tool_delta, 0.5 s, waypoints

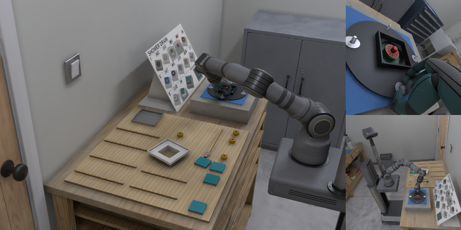R 232 870 1650, 0 100 0, 92 0 40, 9, tips 15 24 90, 15 53 92, 5 38 54. Base. Camera 947, 1 50 86, 100 -2 0

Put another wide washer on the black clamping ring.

R500500501501501499499m500500500 B500500500
